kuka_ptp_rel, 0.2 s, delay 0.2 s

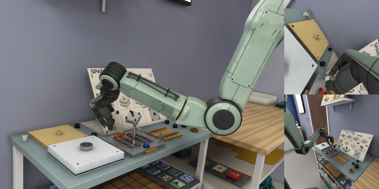R joints -37 9 101 -40 -87 21, 555 185 70, 4 -43 -90, 100 3 3, 4, tips 20 40 149, 21 72 150, 8 54 76, -13 51 68. Torso joints 706. Base. Camera -191 691 377, 73 -66 -19, -65 -75 9

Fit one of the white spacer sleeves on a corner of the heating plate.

PTP_REL {A1 0.00, A2 -0.26, A3 -1.24, A4 -0.06, A5 1.15, A6 0.98}
GRIP(0.0)
